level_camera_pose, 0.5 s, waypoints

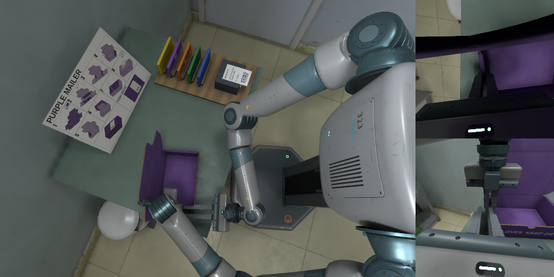R -85 965 -44, -92 39 1, 7 14 99, 18. L -141 1027 -25, 0 100 0, 7 0 100, 9. Base. Camera 1055, -1 97 25, 100 1 0
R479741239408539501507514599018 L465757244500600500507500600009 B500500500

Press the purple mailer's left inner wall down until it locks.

R478746240409542500507514599018 L465757244500600500507500600023
